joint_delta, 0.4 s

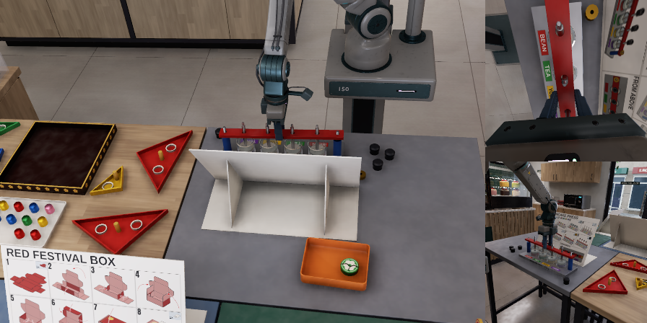R joints 63 34 41 113 -30 45 -96, 457 -233 109, 0 2 -100, 100 2 0, 32. Torso joints 529. Base. Camera 1677 3 1202, -69 -20 -69, -19 98 -10

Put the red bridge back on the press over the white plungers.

R502492505493507516494469 B500500500
